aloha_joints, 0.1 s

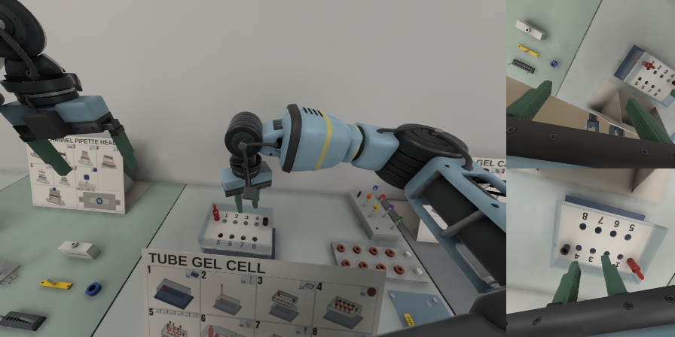R joints 113 21 -87 98 -86 94 68, 458 -50 1053, 1 0 -100, -17 99 -1, 32. L joints 123 42 -74 95 -76 115 -123, 470 239 1213, 0 0 -100, 0 -100 0, 110. Torso joints 470. Base. Camera 157 -15 1404, 79 -13 -60, -17 -99 0
[2.142, 0.738, -1.286, 1.650, -1.326, 2.000, -2.148, 1.00, 1.965, 0.362, -1.519, 1.712, -1.499, 1.640, 1.182, 0.29, 0.470, 0.000, 0.000, 0.000]

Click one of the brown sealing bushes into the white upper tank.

[2.133, 0.738, -1.290, 1.650, -1.329, 1.996, -2.150, 1.00, 1.951, 0.551, -1.521, 1.864, -1.491, 1.634, 0.909, 0.29, 0.472, 0.000, 0.000, 0.000]
